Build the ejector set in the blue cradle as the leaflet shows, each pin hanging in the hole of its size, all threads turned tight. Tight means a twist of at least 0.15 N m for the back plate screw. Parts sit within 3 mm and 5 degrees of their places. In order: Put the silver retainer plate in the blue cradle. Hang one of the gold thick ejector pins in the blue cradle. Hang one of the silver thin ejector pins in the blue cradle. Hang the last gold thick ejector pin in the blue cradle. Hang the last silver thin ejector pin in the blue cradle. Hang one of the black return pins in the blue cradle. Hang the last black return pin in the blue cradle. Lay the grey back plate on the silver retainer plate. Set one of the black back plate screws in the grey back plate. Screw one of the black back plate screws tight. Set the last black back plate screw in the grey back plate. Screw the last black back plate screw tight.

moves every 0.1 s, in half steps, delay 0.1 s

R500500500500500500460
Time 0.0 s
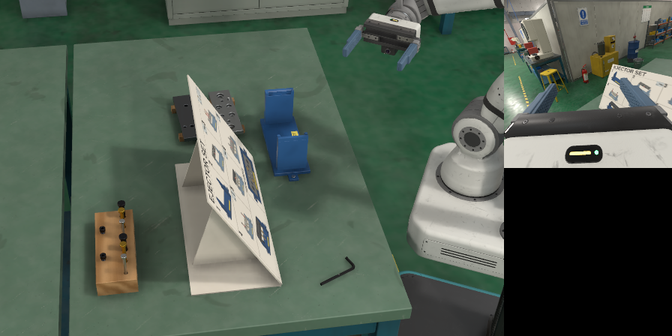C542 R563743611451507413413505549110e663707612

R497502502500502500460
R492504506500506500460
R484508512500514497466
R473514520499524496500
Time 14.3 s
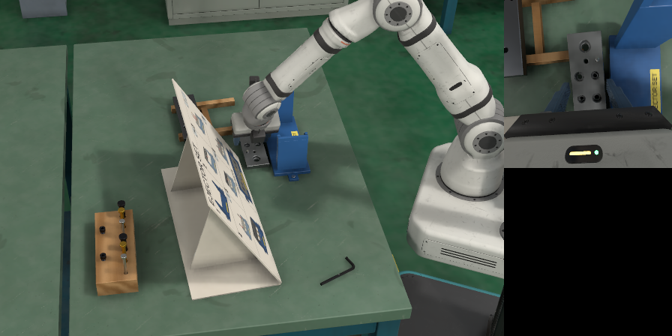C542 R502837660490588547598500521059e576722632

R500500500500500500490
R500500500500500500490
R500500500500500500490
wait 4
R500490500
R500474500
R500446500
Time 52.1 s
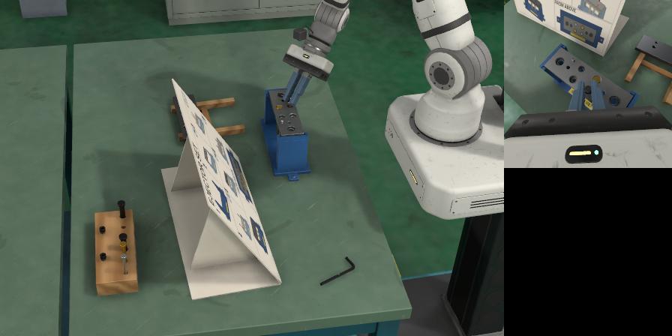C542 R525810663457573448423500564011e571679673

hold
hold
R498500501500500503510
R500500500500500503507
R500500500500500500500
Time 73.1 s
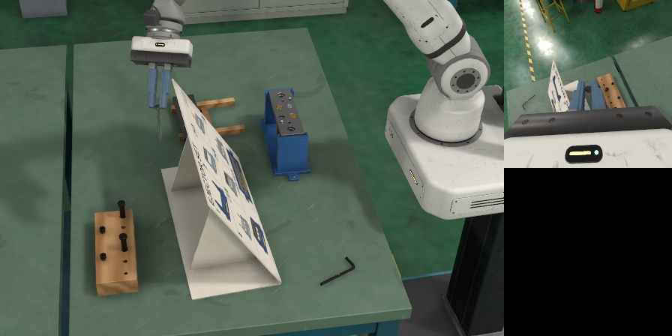C542 R458745574491572431401500512011e553679623

R565478591500514500500
R566500590502514499500
R568518589502514499500
R567532587502514499500
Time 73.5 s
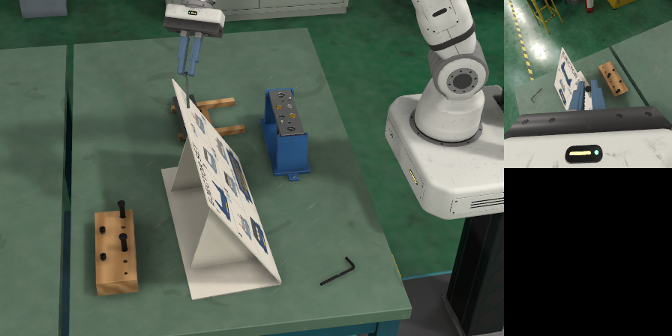C542 R471740593484572432403500523011e569668630

R566542583500512500500
R564552580500512500500
R562558578502512499500
R561562577502514499500
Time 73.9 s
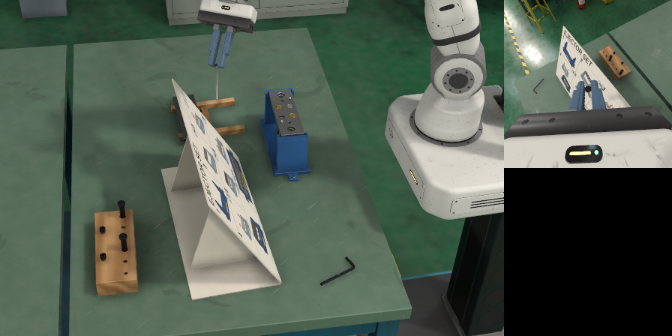C542 R485748610477571434405499532011e580664635

R562562574502514499500
R562564574502512499500
R561564572500512500500
R559566573500512500500
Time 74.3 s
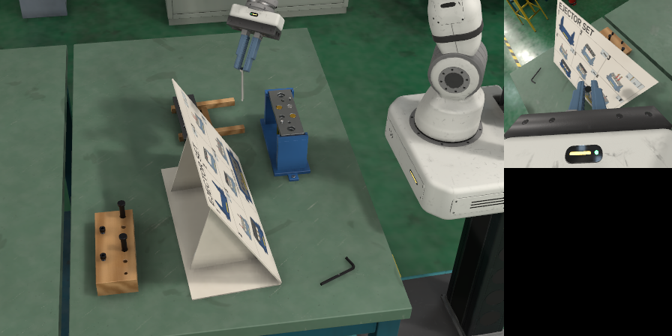C542 R498761626471572436409500541011e585663639

R561566572502512499500
R559566573502512499500
R557566570502512499500
R551566562499510498500
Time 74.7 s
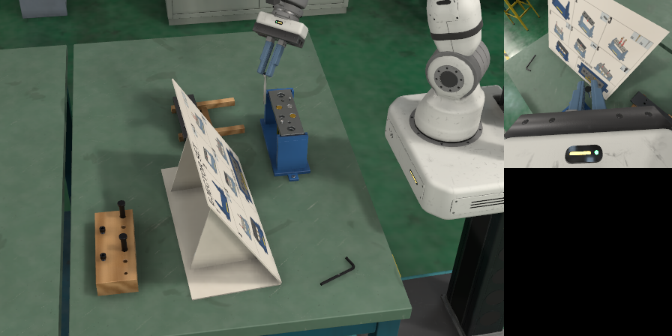C542 R510775642466572439413499549011e585664646

R541564549500508500500
R525550531502506499500
R511534515
R502516503
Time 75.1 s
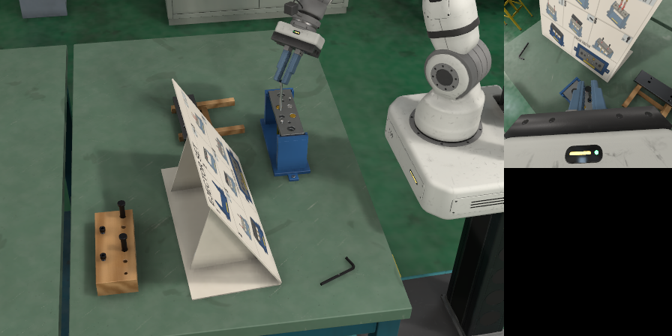C542 R519788652462571441416500554011e581667655

R500506500
hold
hold
R500506500
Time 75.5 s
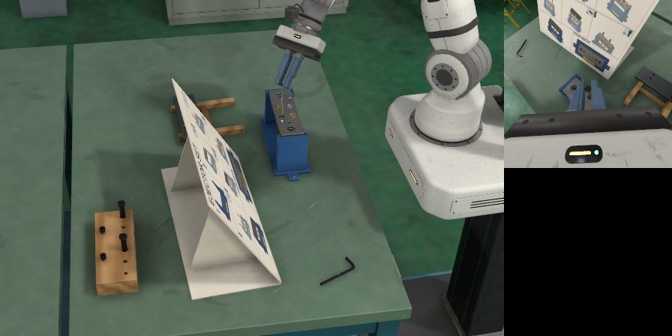C542 R519790653462572442416500554011e580668657

R500512500
R500516500
R500516500
R502520499
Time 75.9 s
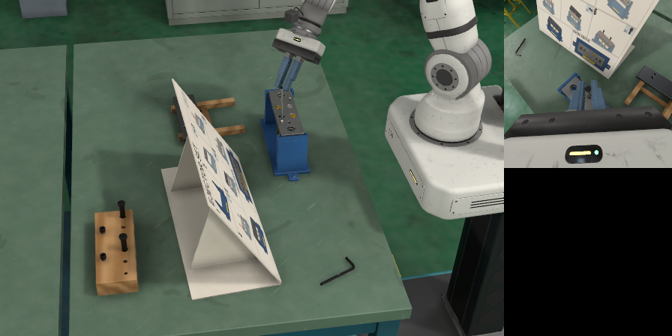C542 R519793653462572442416500554011e578669658

R500526500
R500538500
R500550500
R500558500
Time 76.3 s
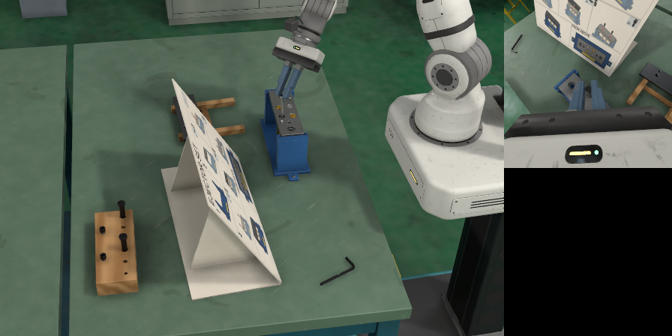C542 R519799652462572442416500554011e574672661

R500558500
R500544500
R500530500
R500514500
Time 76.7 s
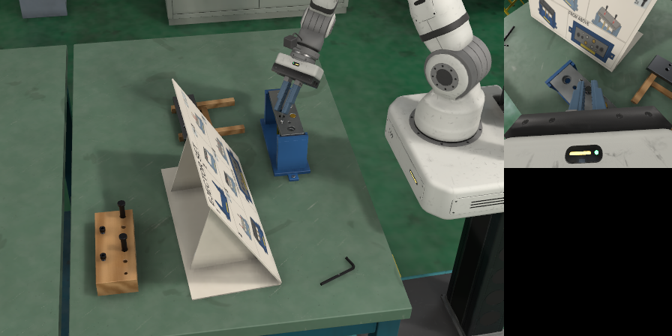C542 R520810652463572442416500554011e566679668

hold
R500500500
hold
R500500500498500501510
R500500500498500501507
hold
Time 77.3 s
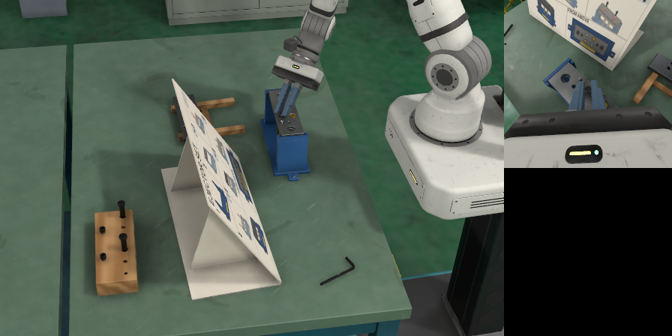C542 R520811652462572442416500554011e565680669

hold
hold
hold
R500488500
R497474500
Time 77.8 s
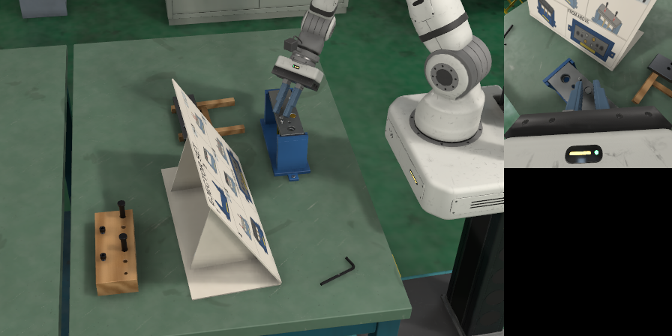C542 R520811652462572441416500554018e565680669

R490452493502498499500
R475436483502496499500
R456426470502492499500
R443424460503488500516
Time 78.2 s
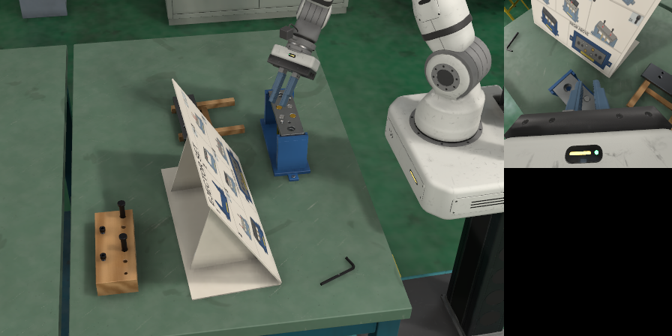C542 R516800650463572441415500553018e569675663

R434426457503486500500
R431430454502486499500
R428432453502486499500
R427432452503486500500
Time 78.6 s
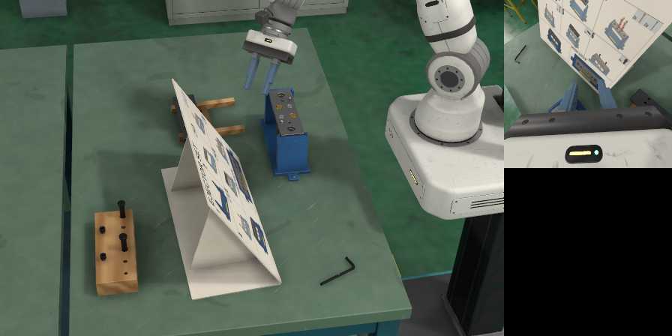C542 R502785641470574440410500544034e572670651

R427432452503486500500
R427432452503486500500
R424436451503486500500
R423440450502486499500
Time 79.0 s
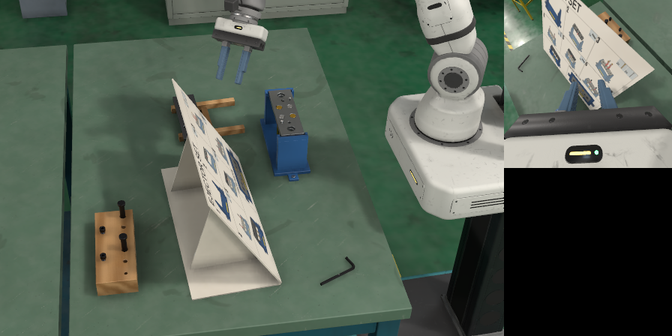C542 R487771631476575439406499535034e571669644

R421448446502486499500
R419456443503484500500
R417472437504484499500
R415492436504484499500
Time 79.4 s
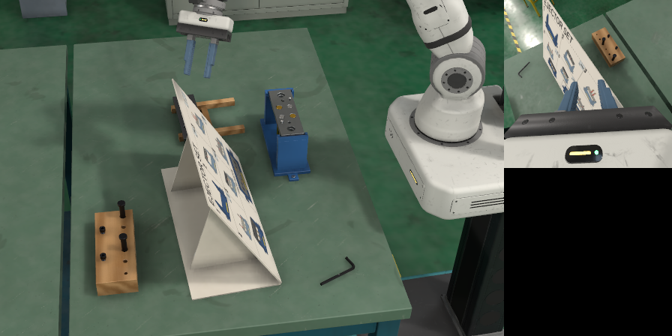C542 R470760619484577438403499524034e563672640

R417518434503484500500
R421538436503486500500
R431558439502488499500
R439570443501488502500
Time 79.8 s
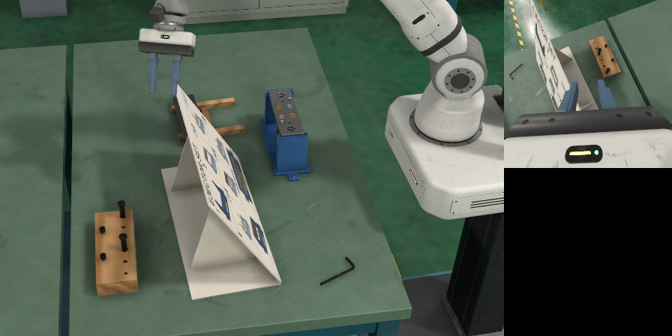C542 R453765605492579439401500513034e547683635

R445580449501488502500
R449586451501490502500
R453592453502492499500
R457594455502492499500
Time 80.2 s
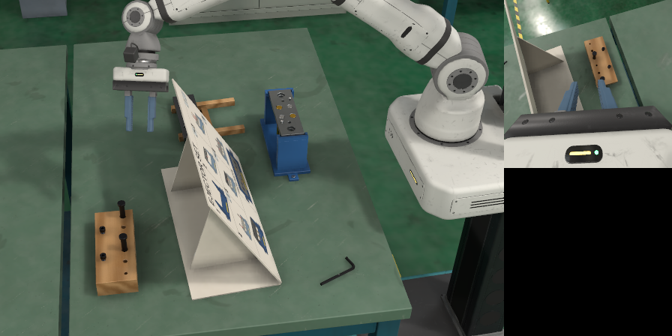C542 R442782594497580440400500504034e532700630

R459594458501492502500
R462594461501494502500
R469588468501494502500
R477578475
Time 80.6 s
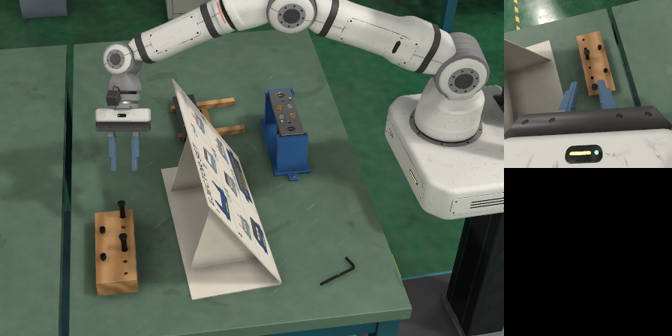C542 R433802585501581441400500499034e521719625

R488556487
R494536495500500500500
R497516500
hold
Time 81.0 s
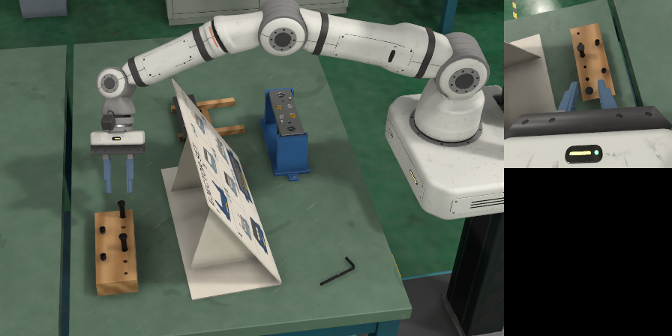C542 R431812583502581441400500497034e517731623

hold
hold
hold
R503510500500500500492
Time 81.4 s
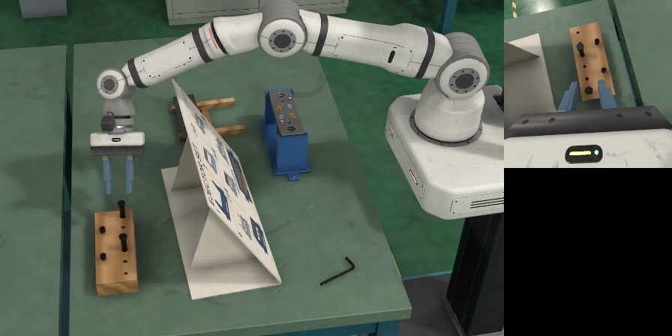C542 R431813583502581441400500497034e517732623

R503520500
R502530499
R500530500
R500528500
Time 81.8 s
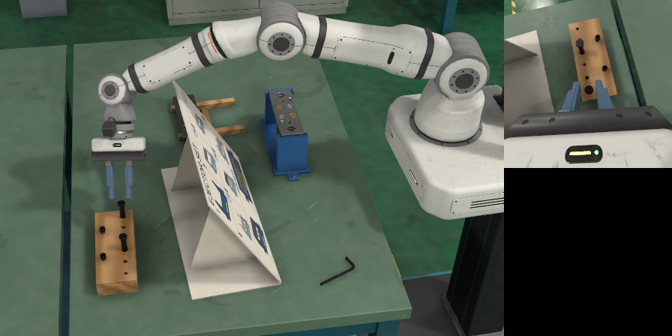C542 R431817583502581441400500497026e516734623

R500522500
R500514500
hold
hold
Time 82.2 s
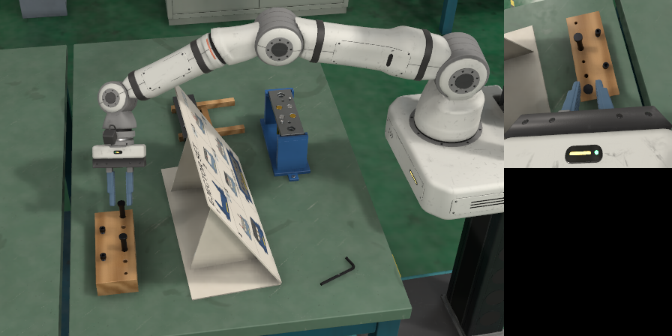C542 R431821583502581441400500497026e516737623

R500498500500500500474
hold
hold
hold
